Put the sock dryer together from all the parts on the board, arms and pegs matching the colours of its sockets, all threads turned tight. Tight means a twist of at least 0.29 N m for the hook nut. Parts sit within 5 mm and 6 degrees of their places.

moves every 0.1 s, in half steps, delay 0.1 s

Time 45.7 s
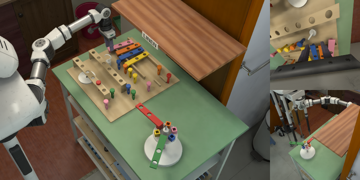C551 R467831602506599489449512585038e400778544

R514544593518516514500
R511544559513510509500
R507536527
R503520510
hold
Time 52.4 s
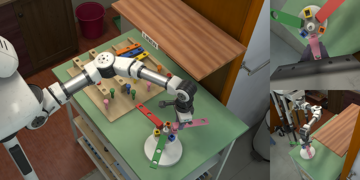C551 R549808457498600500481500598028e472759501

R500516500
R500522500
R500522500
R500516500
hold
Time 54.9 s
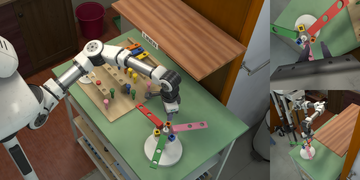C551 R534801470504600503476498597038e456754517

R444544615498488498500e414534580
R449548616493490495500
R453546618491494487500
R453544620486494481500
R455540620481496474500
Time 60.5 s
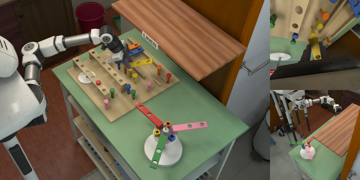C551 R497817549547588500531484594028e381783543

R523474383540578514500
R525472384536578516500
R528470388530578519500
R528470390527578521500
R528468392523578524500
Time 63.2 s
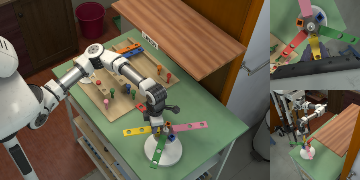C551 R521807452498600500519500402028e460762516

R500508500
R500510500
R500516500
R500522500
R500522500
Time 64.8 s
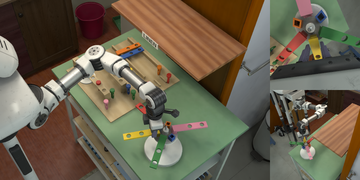C551 R521812452498600500519500402035e460765517

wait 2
R498486500
R496470504500498500500
R492452521500488500500
R487446542500474500500
R480458573500452500500
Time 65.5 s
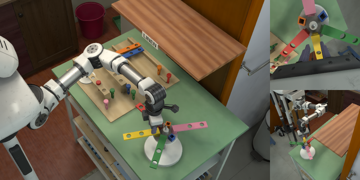C551 R519804456499600499527500404035e457761519

R473480598502434500500
R470504614502422500500
R469520618500416498500
R467530622502414496500
R467532622503416494500
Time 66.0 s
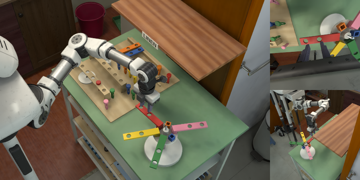C551 R512805483500600500581500442035e437759532

R467532620505418489500
R467530618504420485500
R465530621506420481500
R465530619506422477500
R465530617505424471500e396526522
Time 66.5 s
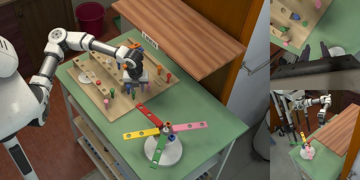C551 R503813514512599509599488509035e412761541

R464530615504426467500
R467528616500426468500
R467528618496426468500
R469530620489426471500
R471530622483424476500
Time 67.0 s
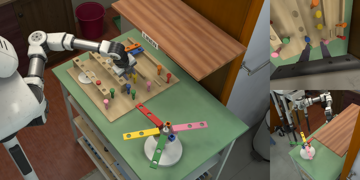C551 R494820544528594521566466567035e388770543

R475530623476422485500
R477530621473420491500
R481530617470420499500e527530505
R484528612468422506500e551520506
R490530610467424512500
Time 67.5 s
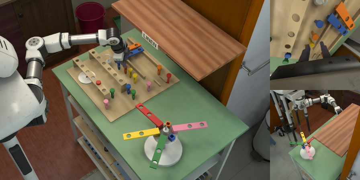C551 R488829574519597515504484599035e390778544

R490530606470424517500
R492532595476430519500
R493534583482440518500
R496534557487460513500
R499528530495478507500
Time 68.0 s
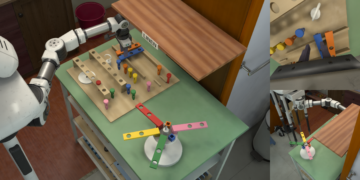C551 R486838596500600499451501587035e413779543

R501516510500492502500
hold
hold
hold
hold
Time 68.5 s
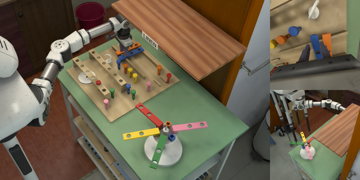C551 R486840597499600499448500585035e415780543

hold
R502500500
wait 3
R498508500
R498516500
R498526500
R500530500
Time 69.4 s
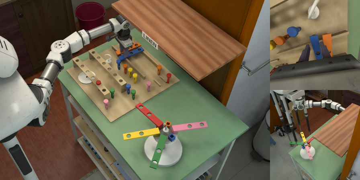C551 R486843597499600499448500585035e415782543

R500526500
R500518500
hold
R500504500
hold
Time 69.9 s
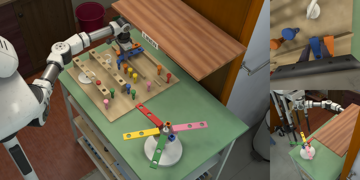C551 R486847597499600499448500585035e415784543

R500500500498500500465
hold
hold
hold
hold
hold
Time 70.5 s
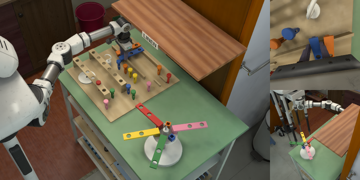C551 R486847597499600498448501585029e415784542

hold
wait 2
R502488498506500495500
R504472496509500491500
R507446487516502482500
R511428475519504474500
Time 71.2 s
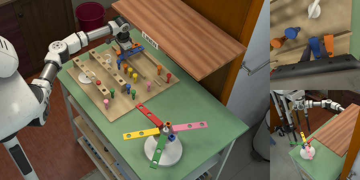C551 R486842596505600504448499585028e408782544

R520422445525512469500
R531428418527518471500
R541438395527526475500e433488497
R545448384526530481500e457490497
R547458378527530485500e473488497
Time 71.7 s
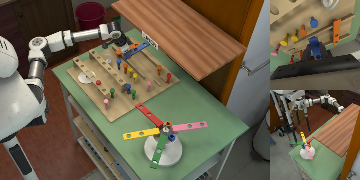C551 R495824576531592524462489592028e388777544

R547464376525530489500e494484499
R547464376522530496500
R547464376519530504500
R546466374513530511500
R547466376508528515500
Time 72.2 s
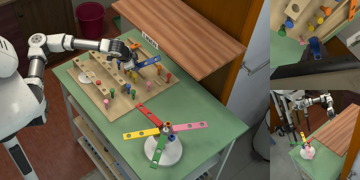C551 R507814545540586531486472595028e394769543

R545466376502528522500
R547466378497530528500
R547466378492530533500
R547468378488530536500
R545468378488530534500
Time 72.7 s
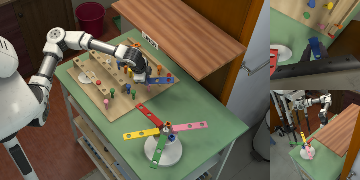C551 R518806514524595519518476595028e422758538

R545466376487532530500
R545468376489532525500e612492443
R545468376488532521500
R544472374490532517500
R544470374493534513500
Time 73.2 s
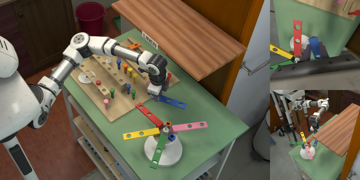C551 R530798482505600505548493587028e449755523

R546474374495534509500
R547478376497532506500
R543492379496532504500
R540508387496530504500
R532536412496524502500
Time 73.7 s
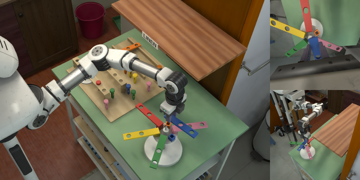C551 R541795451499600501572500570028e469754502

R524554441498516502500
R513554472498508500500
R505542491
R500522500
hold
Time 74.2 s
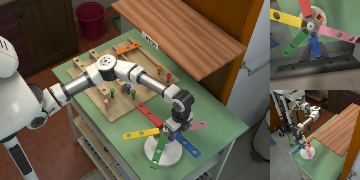C551 R544806443498600500577502564028e474759497

R500500500
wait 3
R500502502
R500506502
R500510500
R500508500
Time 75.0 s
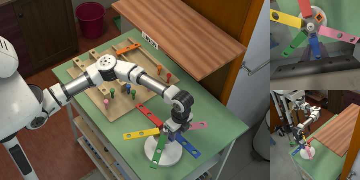C551 R544807443498600500577502564028e474760497

R500508500
R500510500
R500518500
R500524500
R500522500
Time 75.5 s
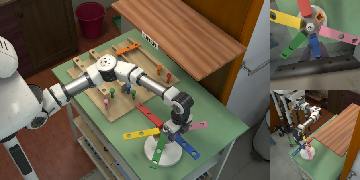C551 R544810443498600500577502564028e474762498

R500514500
R500506500
hold
hold
hold
R500500500500500500510
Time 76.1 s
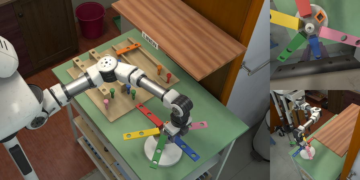C551 R544813443498600500577502564028e474763498

R500500500500500500507
hold
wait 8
R498500500
hold
hold
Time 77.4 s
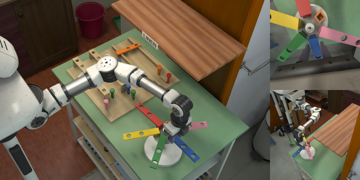C551 R544813443498600500577502564035e474763499

hold
R496488504
R491470511500500500503
R481444528500498500500
R471430549500494500500
R458436577500486500500
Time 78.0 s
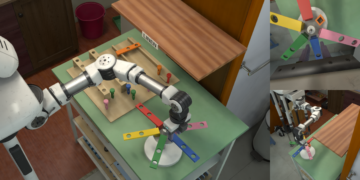C551 R541805447498600500576501565035e470758503

R453454600500480500500
R448484614500474500500
R449508622500472500500
R449528622500470500500e420522579
R451536622500468498500
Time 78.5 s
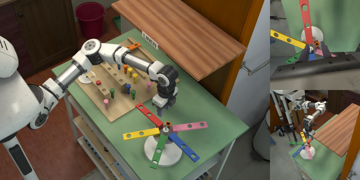C551 R529799474499600500562501579038e451756522

R447542619498468496500
R443540619495470492500
R439540617491472491500
R436538616489472487500
R434538612484472486500
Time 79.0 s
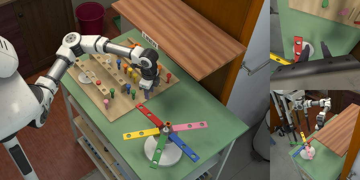C551 R515809504506600495538502592038e424765539

R430536610482472484500
R428536611480472484500
R426534611480472482500
R428534611480474484500
R432534612480474486500e403566493
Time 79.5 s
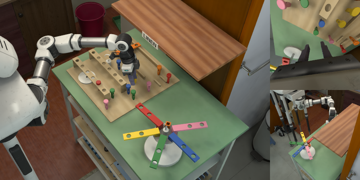C551 R496818532524596483515514598038e391780544

R439534617481472492500
R445532621484472500500
R456530626491470507500
R466530627496470515500
R478528631502468522500
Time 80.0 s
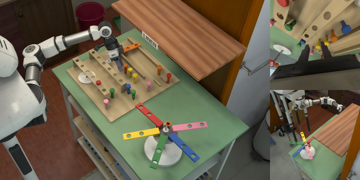C551 R482826562531592477491527596038e382787543

R491526632507468527500
R500524631514468533500
R506524628516468534500
R507526620520470532500
R508530606519474528500
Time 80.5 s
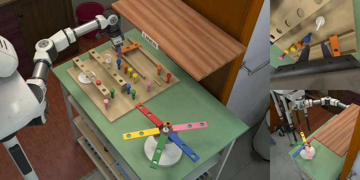C551 R480834595510599489460514590038e407779544

R506530572514482521500
R506524538509490511500
R504514514
R504504504
hold
